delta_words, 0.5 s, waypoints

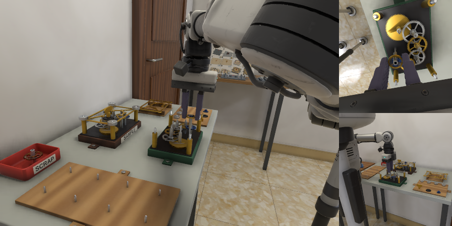R 70 192 551, 0 100 0, -96 0 29, 25. Base. Camera 294, 2 33 94, 100 -6 0

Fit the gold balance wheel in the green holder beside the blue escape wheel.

R right 1 down 13 tipaway 0 close 3 B500500500
